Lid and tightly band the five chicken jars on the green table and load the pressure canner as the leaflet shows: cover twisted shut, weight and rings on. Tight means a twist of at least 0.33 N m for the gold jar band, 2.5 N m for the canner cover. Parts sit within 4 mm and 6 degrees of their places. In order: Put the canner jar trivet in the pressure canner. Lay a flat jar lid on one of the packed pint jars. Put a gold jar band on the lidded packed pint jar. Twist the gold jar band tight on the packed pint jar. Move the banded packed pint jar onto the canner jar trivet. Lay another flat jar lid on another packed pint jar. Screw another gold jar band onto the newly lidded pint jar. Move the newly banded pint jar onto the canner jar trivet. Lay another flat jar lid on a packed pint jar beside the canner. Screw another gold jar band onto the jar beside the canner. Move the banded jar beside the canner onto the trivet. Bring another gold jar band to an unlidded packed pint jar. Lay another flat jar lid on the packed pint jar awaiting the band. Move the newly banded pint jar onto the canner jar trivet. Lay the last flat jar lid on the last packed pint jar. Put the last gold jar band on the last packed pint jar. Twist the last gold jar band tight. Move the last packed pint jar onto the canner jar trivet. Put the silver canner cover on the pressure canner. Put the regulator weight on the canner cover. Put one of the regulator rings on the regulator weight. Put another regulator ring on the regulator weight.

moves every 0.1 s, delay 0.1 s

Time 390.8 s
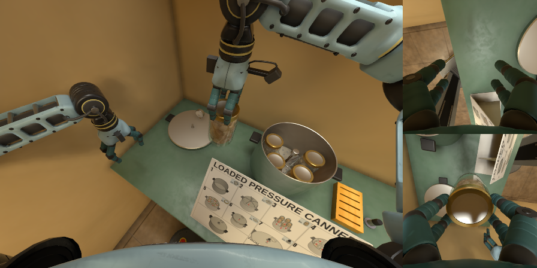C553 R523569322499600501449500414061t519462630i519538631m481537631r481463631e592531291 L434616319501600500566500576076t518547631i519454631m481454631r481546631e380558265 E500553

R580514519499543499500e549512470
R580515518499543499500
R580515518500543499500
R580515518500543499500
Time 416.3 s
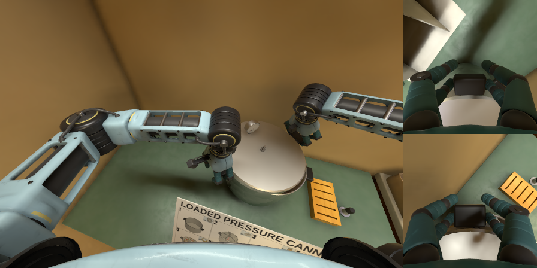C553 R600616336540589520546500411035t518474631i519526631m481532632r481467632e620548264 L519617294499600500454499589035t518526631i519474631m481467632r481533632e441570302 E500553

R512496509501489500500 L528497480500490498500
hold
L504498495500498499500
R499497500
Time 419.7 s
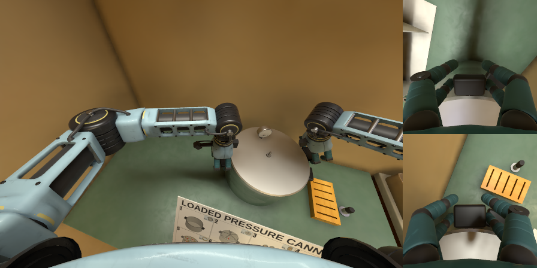C552 R608624315545589500498501400035t518474631i519526631m481532632r481467632e625553255 L517627317501600500502500600035t518526631i519474631m481467632r481532632e442569303 E500553

R496504468499520500500 L503503532500520501500
R494504468499520500500 L505503531501520501500
R493504469499520500500 L506503529501519500500
R493504474498516500500 L506503524501516500500
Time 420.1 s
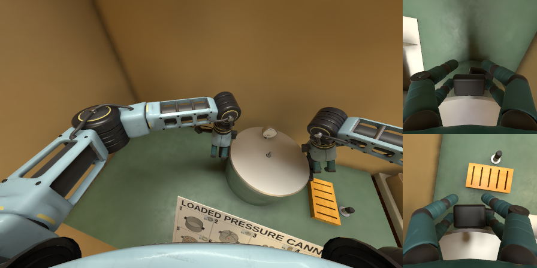C552 R607625305544589490475501403035t518474631i519526631m481531632r481466632e626554251 L519627327500600500525500597035t518526631i519474631m481467632r481532632e446567303 E500553

R494504480498512500500 L505503518501512500500
L504503511
R498504493499504500500 L502503505
hold
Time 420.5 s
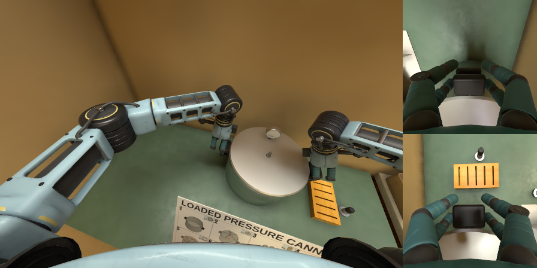C552 R606625301542589485466501406035t518474631i519526631m481531632r481466632e626554250 L520627332501600500534500594035t518526631i519474631m481466632r481532632e449567303 E500553

hold
R499504497 L500503500500501501500
hold
hold
hold
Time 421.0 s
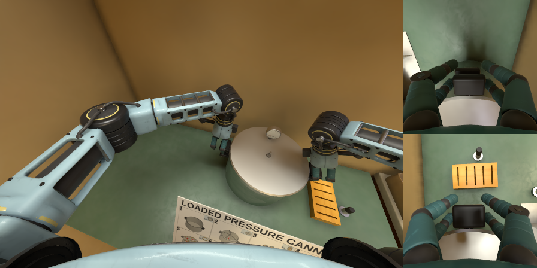C552 R606625301542589485465501406035t518474631i519526631m481531632r481466632e626554250 L520627332500600500535500594035t518526631i519474631m481467632r481532632e450567303 E500553

R499503497499500500500 L500502500
R500502498t500492500i500508500m500464485r500540485 L500501499500500500500t500508500i500492500m500539485r500463485
Rt500485501i500514500m500470489r500534489 Lt500514500i500486500m500533489r500469489
R500502498499500499500i500513500m500472489r500533489 Lt500513500i500487500m500532489r500471489
Rm500473490r500532489 Lm500531490r500472490
R499502498m500474491r500530490 Lm500530490r500474491
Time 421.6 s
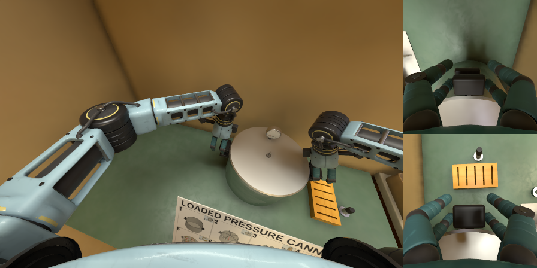C553 R606625300542589485465501406060t518461632i519537631m481532631r481466632e626554250 L520627332500600500534500594060t518538631i519463631m481466632r481532631e449567303 E500553

Rm500475492r500529491 Lm500529491r500475492
Rm500477493r500528492 Lm500528491r500476492
Rm500478493r500527492 Lm500527492r500478493
Rm500479494r500526493 Lm500526492r500479494
Rm500481495r500525493 Lm500525493r500480495
Rm500482496r500524494 Lm500523493r500481495
Rm500483496r500523494 Lm500522494r500483496
Rm500484497r500521495 Lm500521495r500484497
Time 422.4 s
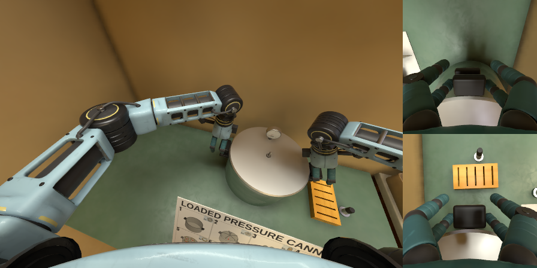C553 R606625301543589485465501406064t518460632i519539631m481534631r481466631e626554250 L520627331500600500535500594063t518540631i519460631m481466631r481534631e449567303 E500553

Rm500486497r500520495 Lm500520495r500485497
Rm500487498r500519496 Lm500519496r500487498
Rm500488498r500518497 Lm500518496r500488498
Rm500490498r500517497 Lm500517497r500490499
Rm500491499r500516498 Lm500516497r500491499
Rm500492499r500515498 Lm500515498r500492499
Rm500493499r500514498 Lm500514498r500493499
Rm500494500r500513499 Lm500513498r500494500
Rm500496500r500512499 Lm500512499r500496500
Rm500497500r500511499 Lm500511499r500497500
Rm500498500r500510499 Lm500510499r500498500
Rm500499500r500509499 Lm500509499r500499500
Rm500500501r500507499 Lm500507499r500500501
Rm500501500r500506500 Lm500506500r500501500
Rm500502500r500505500 Lm500505500r500502500
Rm500502500r500504500 Lm500504500r500502500
Rm500504500r500503500 Lm500503500r500504500
R499500497r500502500 Lm500502500
R499497497m500503500 Lr500503500
R499494498500500501500r500501500 Lm500501500
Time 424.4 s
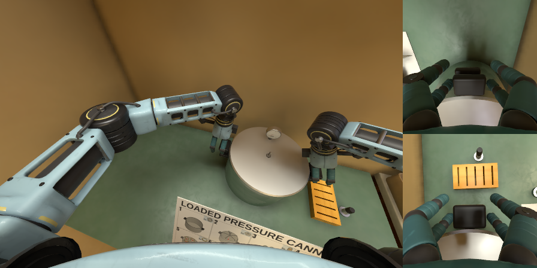C553 R605625300543589485465501406064t518460632i519539631m481538631r481464631e626554250 L520627331500600499535501594063t518540631i519460631m481465631r481539631e449567302 E500553

R498488499501500505500r500501500 Lm500500501
R496483500503500509500r500501500 Lm500499500
R493479500506500516500r500499500 Lm500499500
R490479501508500522500 Lm500499500
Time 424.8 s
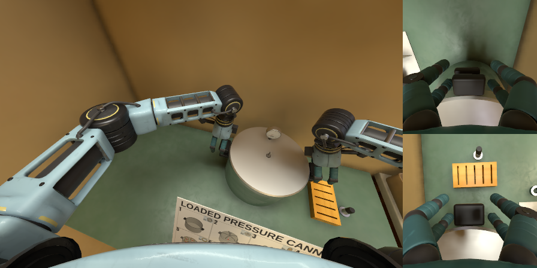C553 R605621300536592486465500406064t518460632i519539631m481539631r481464631e627554244 L520627331500600499535500594063t518540631i519460631m481463631r481539631e449567302 E500553

R488480503509500525500r500497500 Lm500498500
R488482503509500524500r500497500 Lm500498500
R490485503507500519500r500497500e499507477 Lm500498500
R493489502505500514500e499509484
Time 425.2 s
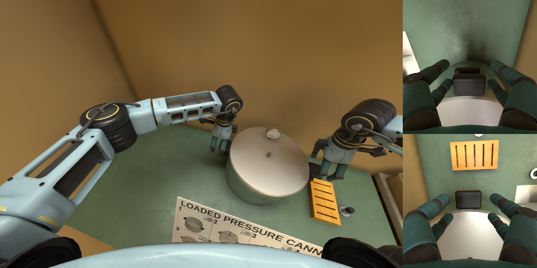C553 R600615302510599496465500406064t518460632i519539631m481539631r481461631e627555234 L520627332500600500535500594063t518540631i519460631m481462631r481540631e449567303 E500553

R495494501503500508500e500506492
R497497500 Lm500499500
hold
hold
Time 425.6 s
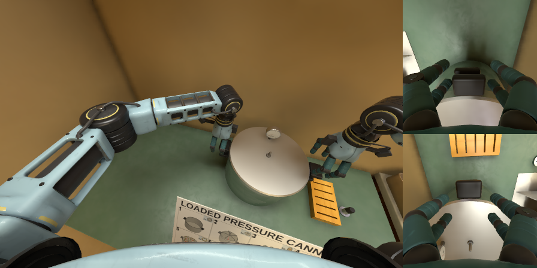C553 R599612302500600500465500406064t518460632i519539631m481539631r481460631e627557231 L520627332500600500535500594063t518540631i519460631m481460631r481540631e449567302 E500553

hold
hold
hold
R497500499 L497500498
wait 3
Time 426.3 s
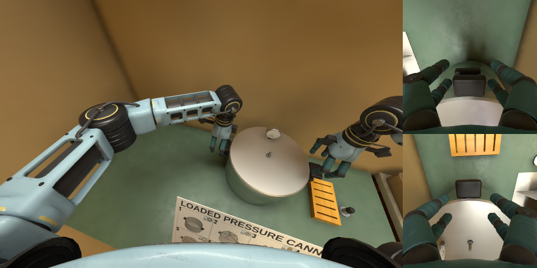C553 R598613302500600500465500406064t518460632i519539631m481539631r481460631e627556231 L519627331500600500535500594063t518540631i519460631m481460631r481540631e448567303 E500553

R499499498 L499499499
hold
hold
R500499495 L499491499
R501500490 L499480499t500495500i500504500m500505500r500496500
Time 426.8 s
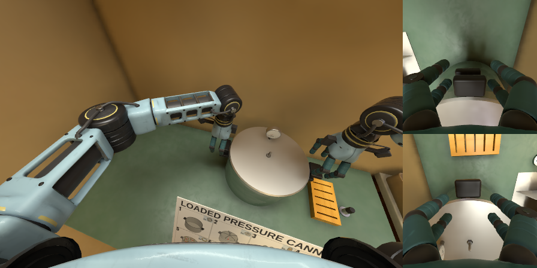C553 R598613302500600500465500406064t518460632i519539631m481539631r481460631e627557231 L519627331500600500535500594063t518540631i519460631m481460631r481540631e448566303 E500553

R502500485 L499465499t500493500i500510499m500510499r500490499
R503501483t500505500i500494500m500494500r500506500 L498455498t500496500i500504500m500504500r500496500
R503502483t500511500i500488500m500488500r500512500 L499456498t500491499i500513498m500512498r500487498
R503502485t500511500i500488500m500488500r500512500 L499465499t500501500i500498500m500498500r500502500
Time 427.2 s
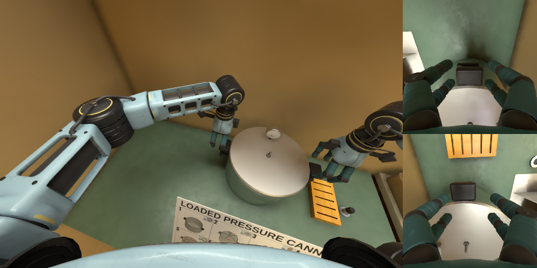C553 R600613297500600500465500406055t518464632i519535631m481535631r481465631e626558225 L519613331500600500535500594049t518533631i519468631m481468631r481532631e447560304 E500553

Rt500502499i500496499m500496499r500504499 L499479500r500503500
R500500495t500511497i500484496m500484496r500516496
R499500498t500506499i500493499m500493499r500507499
Rt500513498i500483496m500483496r500517496
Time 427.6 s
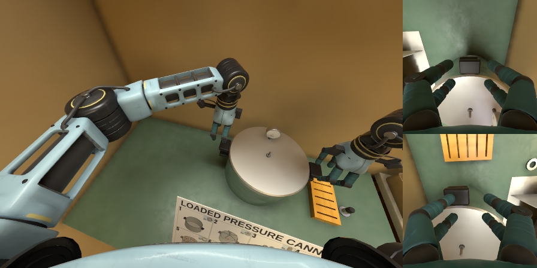C553 R600614295500600500465500406031t518475630i519522629m481522629r481478629e626559223 L519608332500600500535500594054t518535631i519465631m481465631r481535631e448558304 E500553

Rt500498502i500505502m500505502r500496502
Rt500496501m500507502
Rr500491502 B498498498
B490491494
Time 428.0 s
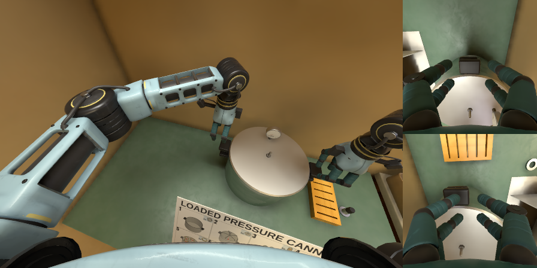C553 R600614295500600500465500406035t518474631i519525631m481525631r481476631e626559222 L519608331500600500535500594054t518535631i519465631m481465631r481535631e448558304 E500553

B480482487
B471473481
B463466476
B457461473
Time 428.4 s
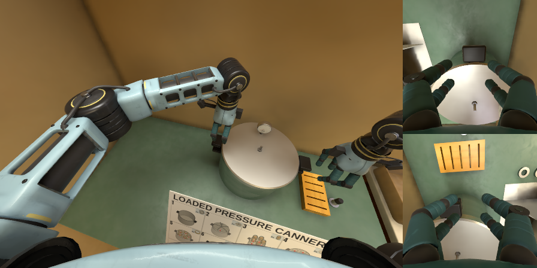C553 R601613294501600500465500406037t518473631i519526631m481526631r481474631e629559217 L520608331500600499535500594054t518535631i519465631m481465631r481535631e452558301 E500553

B455459471
B456460471
B459464473
B464469477
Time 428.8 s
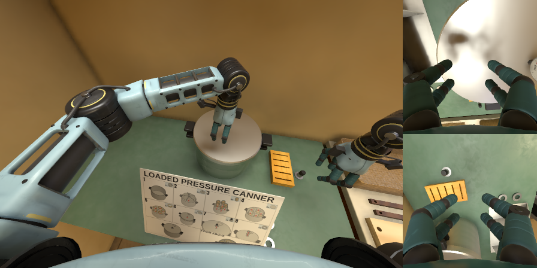C552 R600614295500600500465500406037t518473631i519526631m481526631r481474631e625559223 L519608332500600500535500594054t518535631i519465631m481465631r481535631e447558304 E500553

B473475482
B483484488
B493493495
hold
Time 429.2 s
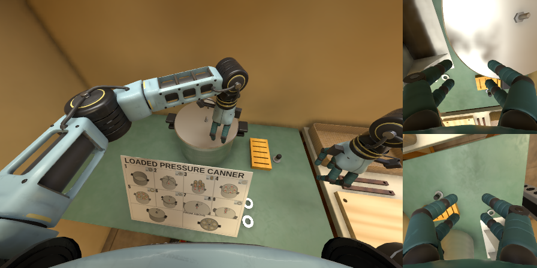C552 R599614296500600500465500406037t518473631i519526631m481526631r481474631e624559225 L518608332500600500535500594054t518535631i519465631m481465631r481535631e446558305 E500553

hold
hold
hold
hold
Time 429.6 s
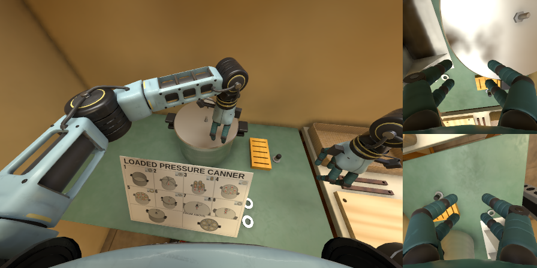C553 R600614295500600500465500406037t518473631i519526631m481526631r481474631e627559222 L519608331500600499535501594054t518535631i519465631m481465631r481535631e448558303 E500553

hold
hold
hold
R498501505500506500500
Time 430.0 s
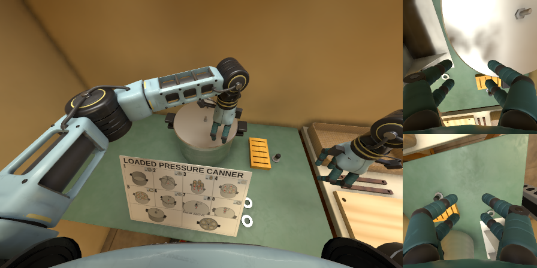C553 R600614295500600500465500406037t518473631i519526631m481526631r481474631e626559223 L519608332500600500535500594054t518535631i519465631m481465631r481535631e448558304 E500553

R499504510500513500500
R499510522500525500500 L500499498
R498515532500536500500
R497521541501545500500
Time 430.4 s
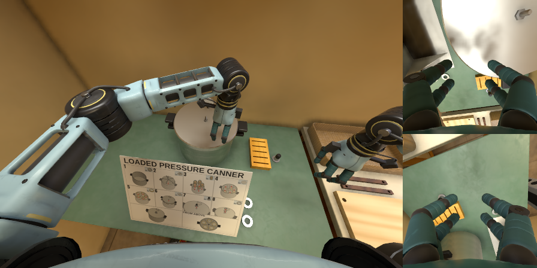C553 R600616300500600500448500415037t518473631i519526631m481526631r481474631e627557231 L519608332500600500535500594054t518535631i519465631m481465631r481535631e448558304 E500553

R496526545501550499500
R496531547501552499500
R497536547501553499500
R497542548502553500500e486497557
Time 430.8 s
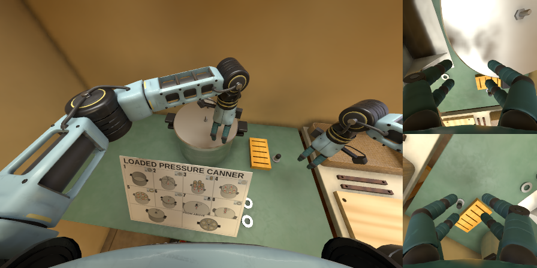C553 R599627317500600499406500465037t518473631i519526631m481526631r481474631e626553249 L519608331500600500535500594054t518535631i519465631m481465631r481535631e448558304 E500553

R497546547502553500500e481501558
R497548546502551499500e476506555
R497547542502547499500e473512552
R497539533502537499500
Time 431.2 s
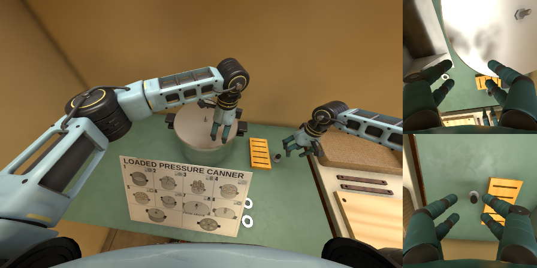C553 R599642332500600498402500519037t518473631i519526631m481526631r481474631e618555268 L519608331500600500535500594054t518535631i519465631m481465631r481535631e448558304 E500553

R498528523502526499500
R499516512502515500500
hold
hold
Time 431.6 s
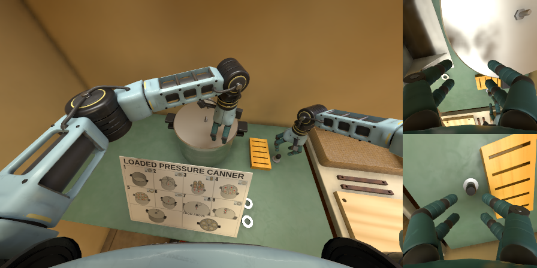C553 R599652340500600499412500547037t518473631i519526631m481526631r481474631e614558275 L519608331500600500535500594054t518535631i519465631m481465631r481535631e448558303 E500553

hold
hold
R499505499
R500512499
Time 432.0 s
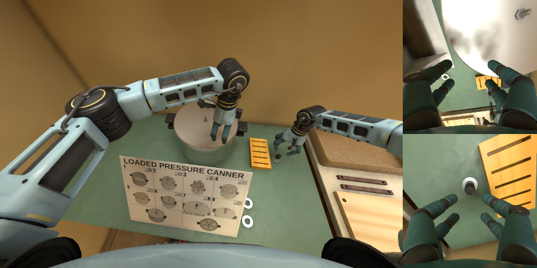C553 R599652340500600500412500548037t518473631i519526631m481526631r481474631e614558275 L519608331500600500535500594054t518535631i519465631m481465631r481535631e448558304 E500553

R500522499500500499500
R500527499i500498500m500499500r500501500
R499524499t500504499i500493498m500493498r500506499
R498516499t501500500i500499500m500499500r500501500
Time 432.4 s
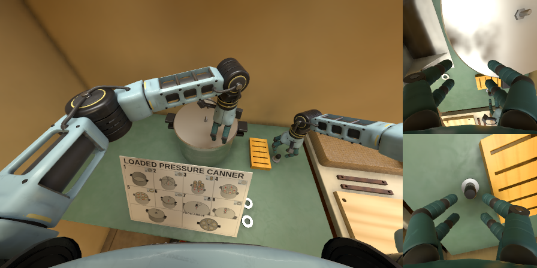C553 R599660340500600500412500548036t518473631i519526631m481526631r481474631e611562278 L519608331500600500535500594054t518535631i519465631m481465631r481535631e448558304 E500553

R499508498t500505499i500492498m500492498r500507498
Rt500500501i500502501m500501501r500499501
hold
Rt500504501i500497501m500497501r500503501
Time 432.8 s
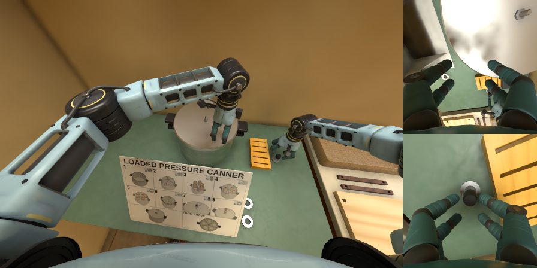C553 R599663340500600500412500548030t519476631i519522631m481522630r481478630e611563278 L519608331500600500535500594054t518535631i519465631m481465631r481535631e448558304 E500553

Rt500511500m500491500r500510500
Rt500508500m500495500r500507500
Rt500506500i500494500m500495500r500505500
Rt500502499i500496499m500497499r500503499
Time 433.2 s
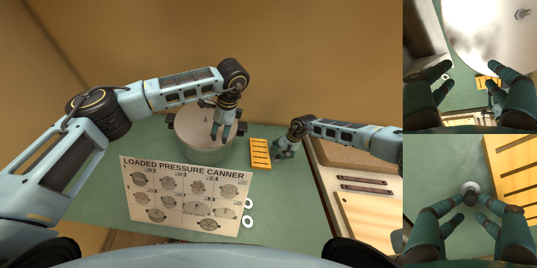C553 R599663340500600500412500548019t519484632i519519632m481516631r481484631e611563278 L519608331500600500535500594054t518535631i519465631m481465631r481535631e448558303 E500553

Rt500507497i500488496m500490496r500509496
Rt500512495i500482492m500484493r500516493
Rt500513494i500480491m500484493r500516493
Rt500513495i500479491
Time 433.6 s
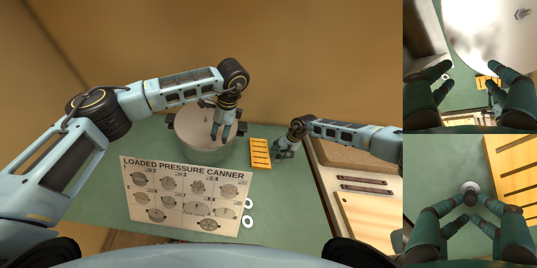C553 R599663340500600500412500548016t519485631i519517631m481506627r481494627e611563278 L519608331500600500535500594054t518535631i519465631m481465631r481535631e448558303 E500553

Rt500513495
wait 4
R499498499
hold
hold
R497489499500498500500 L491494497
R493479500500494500500 L482488494
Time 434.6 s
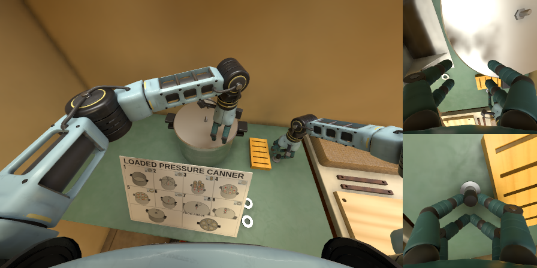C553 R598661340500600500411500547016t519485631i519517631m481506627r481494627e611563278 L518607331500600500535500594054t518535631i519465631m481465631r481535631e447558303 E500553

R483464501500484500500 L466478490
R471452501500473500500 L451470486
R458445502500461500500 L438467483
R450443503500452500500e496478507 L430468481e436486490
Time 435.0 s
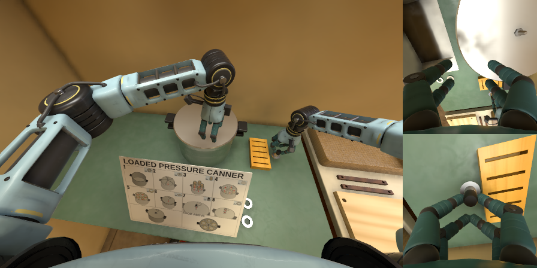C553 R590648341500600501402500521016t519485631i519517631m481506627r481494627e613557276 L505599327501600501535499594054t518535631i519465631m481465631r481535631e432555303 E500553

R445445504499447500500e490479512 L426475479e433484482
R443446504499445500500e486479516 L424483479e433488475
R442446504499444500500 L425492479e436494469
R443446504499444500500 L430499480e441501465
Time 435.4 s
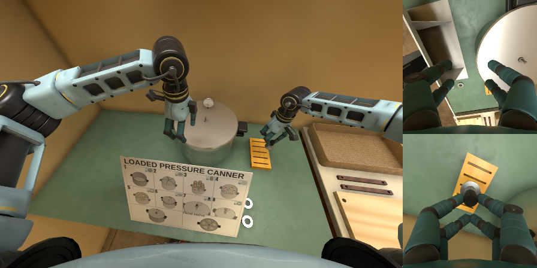C553 R570627343500600501413501451016t519485631i519517631m481506627r481494627e610549280 L477592320501600501535499594054t518535631i519465631m481465631r481535631e408551296 E500553

R443448503499444500500 L444503483
R443452503500444500500 L459504487
R443461503500445500500 L477503492
R444470504499445500500 L490501496
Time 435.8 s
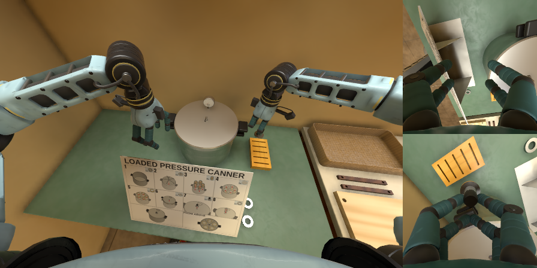C553 R553613344501600501455501411016t519485631i519517631m481506627r481494627e602544287 L464593317501600500535499594054t518535631i519465631m481465631r481535631e395552286 E500553

R444479504499445500500
R444485504499444501500
R444488504500444501500
R444489503500445501500
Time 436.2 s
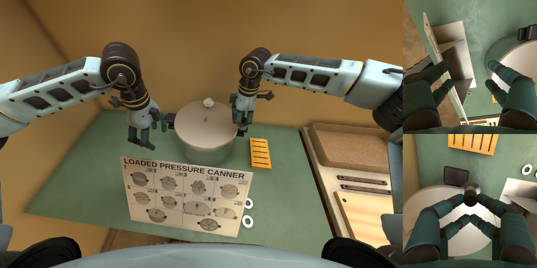C553 R533607346501600499520499402016t519485631i519517631m481506627r481494627e589542295 L463593316500600500535500594054t518535631i519465631m481465631r481535631e395552286 E500553

R444490503501445500500e456499516
R444490503501445501500e454499514
R446491503501447501500
R451492503500451501500
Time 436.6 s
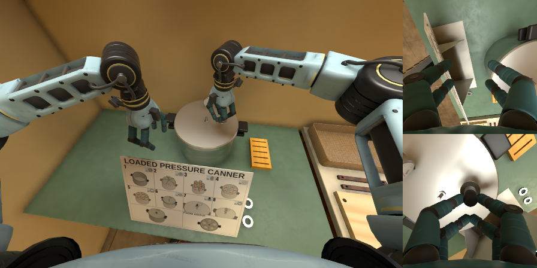C553 R511603348500600499580499440016t519485631i519517631m481506627r481494627e574542301 L463593316500600500535500594054t518535631i519465631m481465631r481535631e395552286 E500553

R462496502501462500500
R474498501501473500500
R487499500501485500500
hold
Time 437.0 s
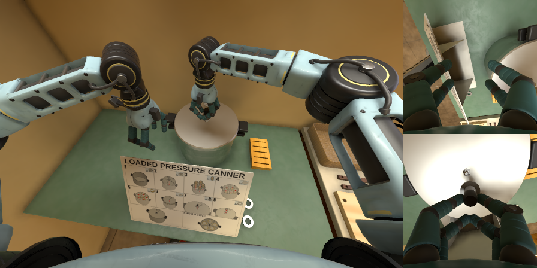C553 R503602349501600500595499468016t519485631i519517631m481506627r481494627e564543302 L463593316500600500535500594054t518535631i519465631m481465631r481535631e395552286 E500553

hold
hold
hold
hold
hold
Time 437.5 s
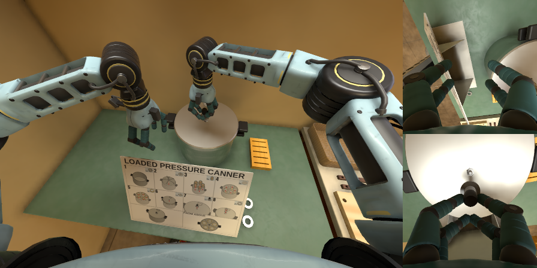C553 R502602349501600500595499469016t519485631i519517631m481506627r481494627e563543302 L463593316500600500535500594054t518535631i519465631m481465631r481535631e395552286 E500553

hold
R503500499 L502499499
hold
hold
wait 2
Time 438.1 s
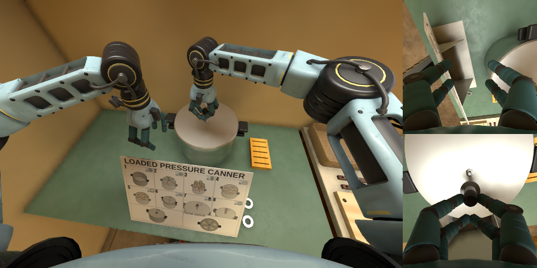C553 R503603349501600500595499469016t519485631i519517631m481506627r481494627e564543302 L464593317500600500535500594054t518535631i519465631m481465631r481535631e395552286 E500553

R502500504
R504502509
R506505515 L501500499
R507508518
R506511514
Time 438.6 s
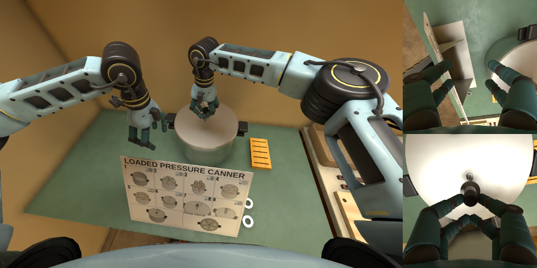C553 R504604353501600500595499469016t519485631i519517631m481506627r481494627e561545302 L464593317500600500535500594054t518535631i519465631m481465631r481535631e395552286 E500553

R503514507501500501500
R502513501
R501510499
R501506499
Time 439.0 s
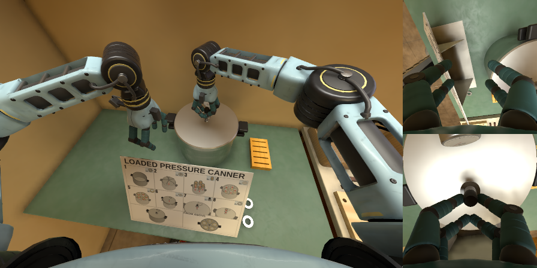C553 R505609356500600500595500468016t519485631i519517631m481506627r481494627e561547303 L464593317500600500535500594054t518535631i519465631m481465631r481535631e395552286 E500553

hold
hold
hold
R501499498
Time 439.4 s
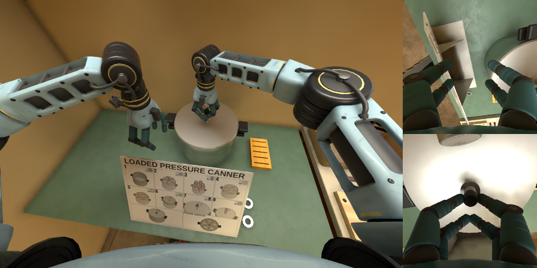C553 R505610356500600500595500468016t519485631i519517631m481506627r481494627e561548303 L464593317500600500535500594054t518535631i519465631m481465631r481535631e395552286 E500553

hold
hold
R501503499
R501507499
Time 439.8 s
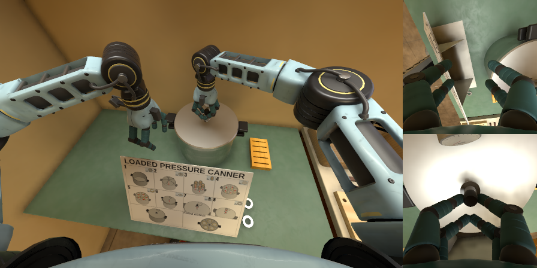C553 R505610356500600500595500468016t519485631i519517631m481506627r481494627e561548303 L464593317500600500535500594054t518535631i519465631m481465631r481535631e395552286 E500553

R501510498
R501510498t500509497i500484493m500493497r500507497
Rt500503499i500494498m500498499r500502499
Rt500499500i500501500m500501500r500499500
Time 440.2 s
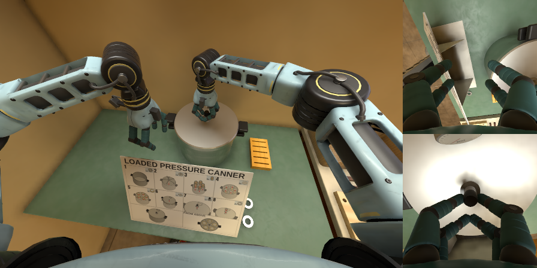C553 R505614356500600500595500468017t519485631i519518631m481506627r481494627e561550303 L464593317500600500535500594054t518535631i519465631m481465631r481535631e395552286 E500553

R501500499t500497500i500503500m500503500r500497500
Rt500495500i500505500m500505500r500495500
Rt500493500i500507500m500511502r500489502
Rt500495500i500504500m500512503r500488503
